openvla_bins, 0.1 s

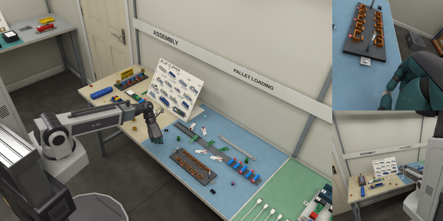R -34 189 1646, 17 72 68, 30 61 -73, 0, tips 18 36 104, 19 58 104, 7 35 81, -9 30 74, -18 32 66. Base. Camera 2065, -1 -76 -65

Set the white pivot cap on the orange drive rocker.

117 112 136 128 117 119 0 128 128 128 128 128 128 128 128 128 128 128 128 128 128 128 128 128 128
